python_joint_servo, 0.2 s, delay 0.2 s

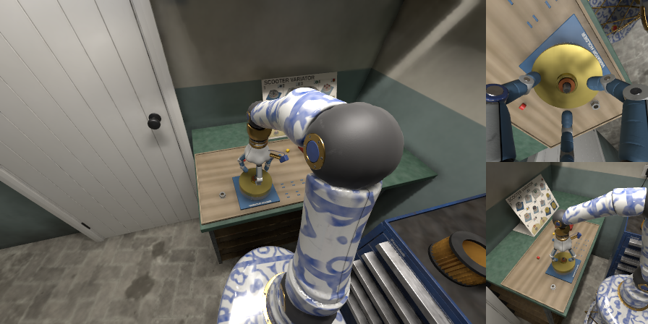R joints 5 11 11 111 -3 59 -110, 450 28 114, 0 -1 -100, -46 89 -1, 70, tips 0 -50 147, 34 20 142, -35 20 143. Torso joints 480. Base. Head -8 47. Camera 19 140 645, 68 -10 -73, -14 -99 0
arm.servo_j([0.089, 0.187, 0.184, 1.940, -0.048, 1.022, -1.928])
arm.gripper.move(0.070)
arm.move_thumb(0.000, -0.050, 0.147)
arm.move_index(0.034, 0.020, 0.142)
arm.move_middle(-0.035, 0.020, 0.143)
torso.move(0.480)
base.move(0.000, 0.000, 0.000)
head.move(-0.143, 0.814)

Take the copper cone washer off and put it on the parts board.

arm.servo_j([0.087, 0.201, 0.183, 1.957, -0.053, 0.989, -1.923])
arm.gripper.move(0.042)
arm.move_thumb(0.000, -0.031, 0.134)
arm.move_index(0.024, 0.014, 0.133)
arm.move_middle(-0.021, 0.012, 0.133)
head.move(-0.144, 0.814)
